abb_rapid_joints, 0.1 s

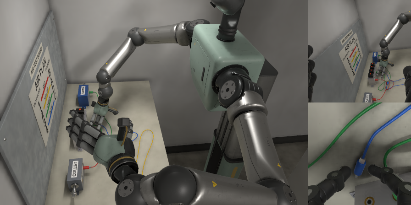R joints 71 39 -105 83 -54 -24 59, 578 -268 911, 23 -8 -97, 32 95 -1, 24, tips 0 -21 145, 23 102 129, 0 20 147, -23 102 129. L joints 28 79 2 93 -59 62 130, 511 360 1484, 28 -96 -10, -91 -23 -34, 126, tips 0 76 145, 23 -74 147, 0 -74 147, -23 -74 147. Torso joints 937. Base. Camera 472 839 1939, -15 -76 -63, -99 15 5
T_ROB_R: MoveAbsJ [71.1,39.4,-104.9,83.3,-54.1,-24.1,59.2], vmax, fine, tool0;
T_ROB_R: g_MoveTo 23.7;
T_ROB_R: Set_thumb [0.0,-21.4,144.8];
T_ROB_R: Set_index [23.0,102.4,129.3];
T_ROB_R: Set_middle [0.0,19.9,146.7];
T_ROB_R: Set_ring [-23.0,102.3,129.5];
T_ROB_L: MoveAbsJ [27.5,79.3,2.0,93.1,-59.3,62.5,130.3], vmax, fine, tool0;
T_ROB_L: g_MoveTo 126.1;
T_ROB_L: Set_thumb [0.0,75.7,144.9];
T_ROB_L: Set_index [23.0,-74.1,146.5];
T_ROB_L: Set_middle [0.0,-74.1,146.5];
T_ROB_L: Set_ring [-23.0,-74.1,146.5];
Set_torso [937.0];
Set_base [0.0,0.0,0.0];

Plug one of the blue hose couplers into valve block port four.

T_ROB_R: MoveAbsJ [70.4,38.9,-105.1,82.2,-53.2,-24.1,58.5], vmax, fine, tool0;
T_ROB_R: g_MoveTo 24.4;
T_ROB_R: Set_thumb [0.0,-21.5,144.6];
T_ROB_R: Set_index [23.0,103.0,129.4];
T_ROB_R: Set_middle [0.0,20.0,147.0];
T_ROB_R: Set_ring [-23.0,102.8,129.5];
T_ROB_L: MoveAbsJ [27.6,79.3,1.9,93.1,-59.3,62.4,130.4], vmax, fine, tool0;
Set_base [0.1,0.0,0.0];
